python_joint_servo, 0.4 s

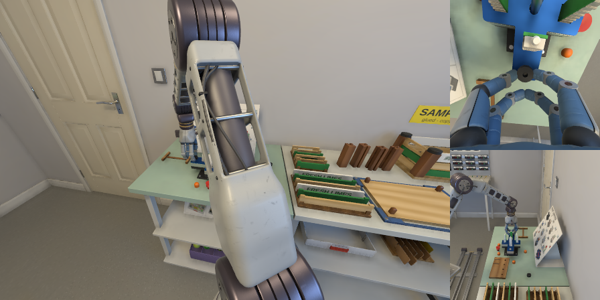R joints 30 32 95 0 53 -155, 815 -290 90, 0 0 -100, -58 81 0, 21, tips 19 -18 146, 18 19 147, -18 4 142, -18 -6 142. Torso joints 315. Base. Head -52 31. Camera 295 119 511, 52 -68 -51, -79 -61 0
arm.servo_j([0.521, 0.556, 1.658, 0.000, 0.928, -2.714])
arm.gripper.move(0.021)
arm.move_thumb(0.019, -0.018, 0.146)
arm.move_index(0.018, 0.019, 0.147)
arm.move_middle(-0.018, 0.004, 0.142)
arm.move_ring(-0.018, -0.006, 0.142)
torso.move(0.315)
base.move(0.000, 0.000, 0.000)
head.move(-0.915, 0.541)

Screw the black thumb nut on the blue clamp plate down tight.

arm.servo_j([0.527, 0.563, 1.644, 0.001, 0.935, -2.448])
arm.gripper.move(0.005)
arm.move_thumb(0.018, 0.005, 0.136)
arm.move_index(0.018, -0.013, 0.131)
arm.move_middle(-0.018, -0.013, 0.133)
arm.move_ring(-0.018, 0.012, 0.133)
